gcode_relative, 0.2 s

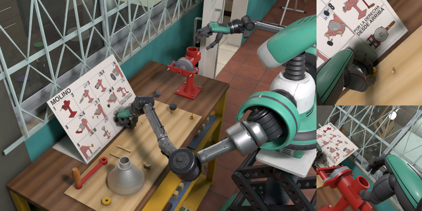R 516 -178 284, 46 39 -80, 61 52 60, 50, tips 15 15 124, 24 79 125, 6 80 125, -10 40 66, -21 39 59. L 612 255 23, 0 0 -100, -100 5 0, 6, tips 15 -37 124, 24 -61 125, 6 -55 124, -10 -40 59, -21 -40 53. Base. Camera -166 1081 1024, 47 -63 -62, -80 -60 0

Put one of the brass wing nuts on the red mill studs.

T1 G91 G1 X0.0 Y0.0 Z0.0 A0.0 B0.0 C0.0 S50.0
T2 G91 G1 X0.0 Y0.0 Z7.0 A0.0 B0.0 C0.0 S0.0
T2 M100 (thumb) -1.5 -1.7 -0.9
T2 M100 (ring) 0.1 -0.8 -1.3
T2 M100 (little) -0.4 -1.0 -1.7
